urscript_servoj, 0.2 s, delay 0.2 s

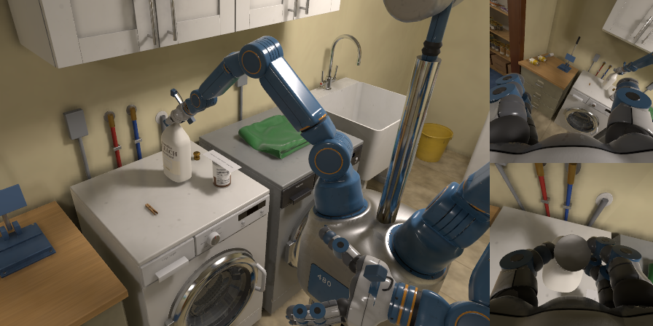R joints 61 21 -23 96 10 -7 80, 130 -821 279, 6 -79 -62, -98 -15 10, 32, tips 0 -30 116, 12 28 118, -18 20 116. L joints 6 16 -10 114 77 74 -20, 471 109 455, 32 -94 -7, -85 -32 42, 115, tips 0 72 116, 15 -71 117, -15 -71 117. Torso joints 290. Camera 847 340 932, -58 -62 -54, -74 68 2
servoj([1.0593, 0.3650, -0.4037, 1.6737, 0.1742, -0.1241, 1.4028]) # right
rq_move(184) # right
set_thumb([0.000, -0.030, 0.116]) # right
set_index([0.012, 0.028, 0.118]) # right
set_middle([-0.018, 0.020, 0.116]) # right
servoj([0.1078, 0.2798, -0.1811, 1.9957, 1.3435, 1.2920, -0.3412]) # left
rq_move(0) # left
set_thumb([0.000, 0.072, 0.116]) # left
set_index([0.015, -0.071, 0.117]) # left
set_middle([-0.015, -0.071, 0.117]) # left
set_torso([0.290])

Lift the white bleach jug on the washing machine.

servoj([0.8911, 0.3191, -0.5403, 1.7757, 0.2567, -0.1671, 1.3542]) # right
rq_move(217) # right
set_thumb([0.000, -0.015, 0.108]) # right
set_index([0.015, 0.014, 0.111]) # right
set_middle([-0.015, 0.011, 0.111]) # right
servoj([0.1124, 0.2809, -0.1834, 1.9947, 1.3416, 1.2989, -0.3429]) # left
